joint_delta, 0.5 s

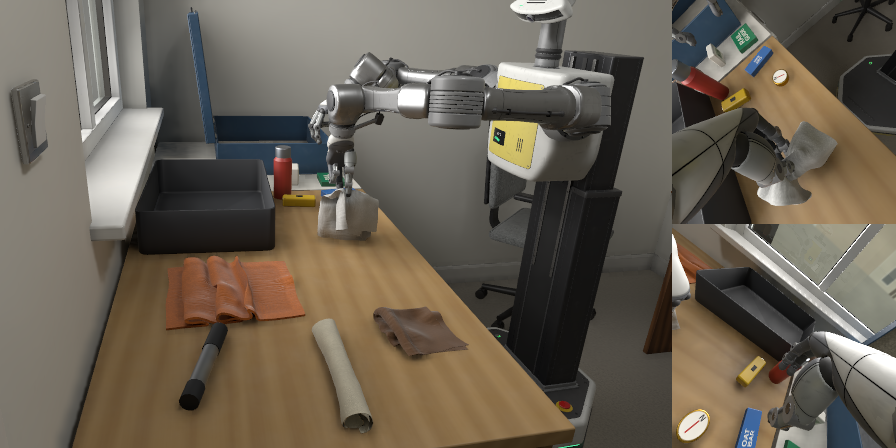R joints 55 77 -50 139 54 -82 77, 562 -266 195, 0 0 -100, 100 -2 0, 59, tips 12 13 134, 26 88 135, 7 89 136, -11 44 71. L joints 89 37 -81 102 95 -75 -10, 587 24 121, 2 49 -87, 5 87 49, 0, tips 18 -45 133, 26 -62 135, 6 -60 135, -11 -47 61. Torso joints 643. Base. Camera 963 1309 551, -25 -90 -36, -97 25 5

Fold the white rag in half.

R500500500500500500500499t500500500i500500500m500500500r500500500 L493450489469477508518501t502476489i497514494m499512494r500500500 B500500500
